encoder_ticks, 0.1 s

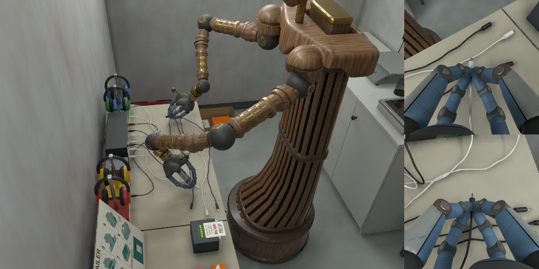R joints 54 89 -134 128 9 -68 -110, 636 -278 58, 69 -9 -72, -60 -63 -49, 5, tips 0 -11 178, 11 1 179, 1 14 179, -14 -2 179. L joints 33 82 -117 78 98 -104 -31, 584 314 58, -59 36 -72, -6 87 49, 5, tips 0 12 177, 11 1 178, 3 -12 178, -12 2 179. Torso joints 417. Base. Camera 723 1539 1381, -12 -76 -63, -99 15 1
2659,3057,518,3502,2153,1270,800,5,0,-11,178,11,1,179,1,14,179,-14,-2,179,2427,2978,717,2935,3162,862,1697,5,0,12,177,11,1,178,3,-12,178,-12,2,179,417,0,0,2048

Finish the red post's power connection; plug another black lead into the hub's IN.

2658,3057,518,3502,2153,1269,800,2,0,-12,179,12,0,179,0,12,179,-12,0,178,2427,2978,717,2935,3162,862,1697,0,0,4,173,-2,0,170,0,1,171,2,0,170,417,0,0,2048
